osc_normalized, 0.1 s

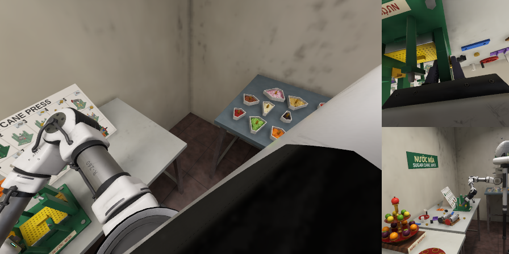R 563 402 89, 64 21 -74, -30 95 0, 28. Base. Head -34 49. Camera 234 -45 658, 54 -37 -75, -57 -82 0

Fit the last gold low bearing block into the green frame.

[0.000, 0.000, 0.000, 0.000, 0.000, 0.000, 0.33, 0.000, 0.000, 0.000, 0.000, 0.000]
